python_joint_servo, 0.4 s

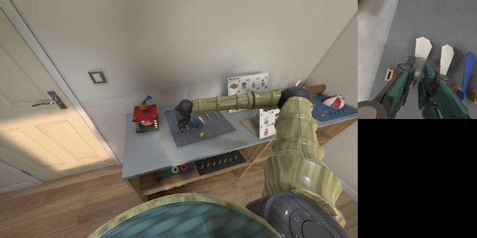R joints 95 59 72 121 66 70 -110, 693 -260 870, 34 -2 -94, -4 -100 1, 15. Torso joints 633. Base. Head -21 42. Camera 128 -30 1487, 69 -26 -68, -35 -94 0
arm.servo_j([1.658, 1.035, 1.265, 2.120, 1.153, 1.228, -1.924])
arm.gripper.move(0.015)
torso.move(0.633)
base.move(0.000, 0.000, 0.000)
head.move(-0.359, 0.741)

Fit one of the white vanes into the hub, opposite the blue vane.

arm.servo_j([1.662, 1.034, 1.266, 2.119, 1.158, 1.230, -1.925])
arm.gripper.move(0.000)
